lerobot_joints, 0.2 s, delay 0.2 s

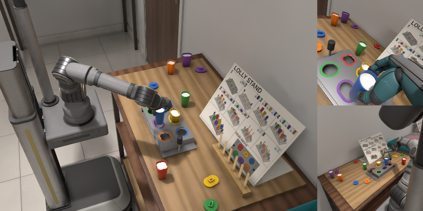R joints 104 31 63 88 12 69 -58, 377 -269 149, -7 26 -96, 97 23 0, 35, tips 13 14 104, 20 62 105, 5 62 105. Torso joints 423. Base. Camera 49 -1163 1046, 25 70 -67, 94 -34 0
{"j1.pos": 103.6, "j2.pos": 31.2, "j3.pos": 63.4, "j4.pos": 88.0, "j5.pos": 11.8, "j6.pos": 69.0, "j7.pos": -57.8, "grip.pos": 44, "thumb_x.pos": 12.7, "thumb_y.pos": 14.4, "thumb_z.pos": 104.2, "index_x.pos": 19.7, "index_y.pos": 61.8, "index_z.pos": 105.5, "middle_x.pos": 4.7, "middle_y.pos": 62.3, "middle_z.pos": 105.4, "t1.pos": 422.9, "forward.pos": 0.0, "left.pos": 0.0, "turn_left.pos": 0.0}

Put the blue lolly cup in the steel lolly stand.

{"j1.pos": 83.6, "j2.pos": 43.2, "j3.pos": 51.6, "j4.pos": 67.4, "j5.pos": 3.7, "j6.pos": 64.8, "j7.pos": -43.9, "grip.pos": 25, "thumb_x.pos": 13.3, "thumb_y.pos": 29.8, "thumb_z.pos": 101.4, "index_x.pos": 18.9, "index_y.pos": 54.2, "index_z.pos": 104.2, "middle_x.pos": 4.6, "middle_y.pos": 54.5, "middle_z.pos": 103.2, "t1.pos": 422.9, "forward.pos": 0.0, "left.pos": 0.0, "turn_left.pos": 0.0}
